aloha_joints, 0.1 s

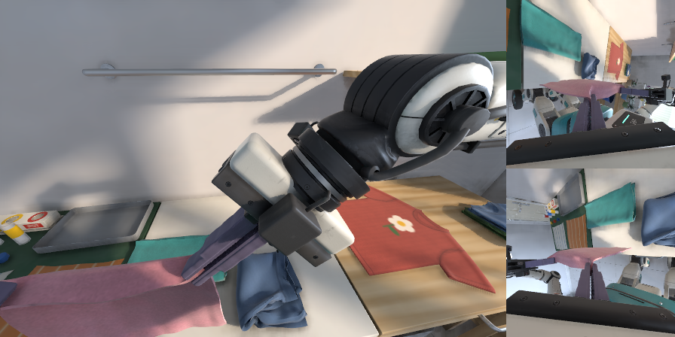R joints 123 44 -90 133 -59 47 106, 279 36 1104, 3 69 -72, -26 -69 -67, 4. L joints 14 63 32 124 -47 104 71, 278 252 1104, 5 -77 -63, 25 -60 76, 3. Torso joints 325. Base. Head -9 32. Camera 159 -13 1316, 84 -13 -52, -15 -99 0
[0.248, 1.105, 0.564, 2.162, -0.825, 1.819, 1.241, 0.02, 2.144, 0.765, -1.571, 2.316, -1.026, 0.820, 1.844, 0.03, 0.325, 0.000, 0.000, 0.000, -0.149, 0.551]

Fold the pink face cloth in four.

[0.124, 1.119, 0.654, 2.164, -0.813, 1.845, 1.222, 0.01, 2.157, 0.703, -1.600, 2.322, -1.052, 0.798, 1.920, 0.04, 0.323, 0.000, 0.000, 0.000, -0.149, 0.551]
